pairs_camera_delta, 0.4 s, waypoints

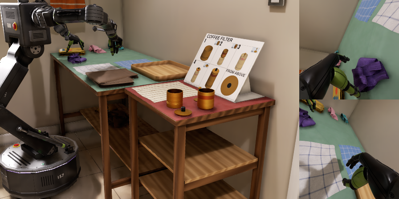R -235 -312 2053, 2 92 39, 24 -38 89, 39, tips 15 20 125, 24 74 126, 6 74 125, -10 41 66, -21 39 59. L -558 -378 2321, -16 70 69, -86 25 -44, 96, tips 15 12 123, 24 -104 125, 6 -106 125, -10 -40 66, -21 -39 60. Base. Camera 1243, -1 -95 -31

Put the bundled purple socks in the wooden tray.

R: position x=+0 y=+0 z=+0 grip=+1 thumb thumb_x=+0 thumb_y=+0 thumb_z=+0 index index_x=+0 index_y=+0 index_z=+0 middle middle_x=+0 middle_y=+0 middle_z=+0 ring ring_x=+0 ring_y=+0 ring_z=+0 little little_x=+0 little_y=+0 little_z=+0 | L: position x=-19 y=-21 z=+31 rotation rx=-25.8 ry=+5.2 rz=-8.3 grip=-1 thumb thumb_x=+0 thumb_y=+0 thumb_z=+0 index index_x=+0 index_y=+0 index_z=+0 middle middle_x=+0 middle_y=+0 middle_z=+0 ring ring_x=+0 ring_y=+0 ring_z=+0 little little_x=+0 little_y=+0 little_z=+0
